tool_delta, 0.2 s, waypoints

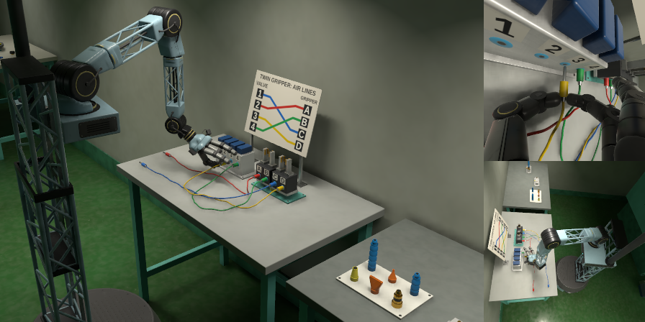R -99 1054 2305, 73 67 -16, 47 -66 -59, 8, tips 0 -18 159, 30 94 176, 0 13 161, -30 95 176. Base. Camera 1116, 0 41 91, 100 0 0

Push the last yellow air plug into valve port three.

R505499502501501499492t500509495i500500500m500486492r500500500 B500500500
